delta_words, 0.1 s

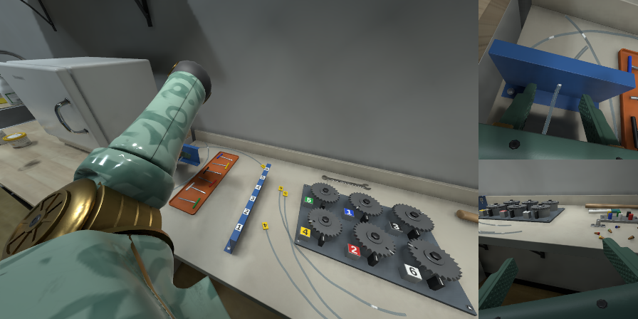R 473 392 -250, 13 7 99, 97 -19 -11, 110. L -257 406 597, 30 71 64, 91 -2 -40, 56. Base. Head 52 36. Camera 451, 0 59 81, 100 0 0

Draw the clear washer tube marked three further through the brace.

R right 0 L left 1 up 8 tipnear 3 ccw 1 tipleft 2 B500500500
